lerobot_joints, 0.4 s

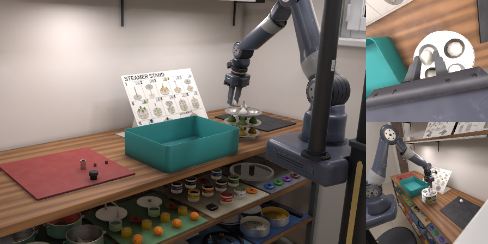R joints -6 35 91 2 44 -7, 533 51 164, 17 4 -98, 19 -98 -1, 29. Torso joints 533. Base. Camera -952 1121 543, 85 -47 -26, -48 -88 3
{"j1.pos": -5.5, "j2.pos": 34.5, "j3.pos": 91.4, "j4.pos": 1.9, "j5.pos": 44.2, "j6.pos": -6.9, "grip.pos": 27, "t1.pos": 533.5, "forward.pos": 0.0, "left.pos": 0.0, "turn_left.pos": 0.0}

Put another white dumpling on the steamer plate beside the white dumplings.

{"j1.pos": -5.2, "j2.pos": 35.7, "j3.pos": 91.8, "j4.pos": 2.0, "j5.pos": 42.6, "j6.pos": -7.3, "grip.pos": 26, "t1.pos": 533.4, "forward.pos": 0.0, "left.pos": -0.1, "turn_left.pos": 0.0}
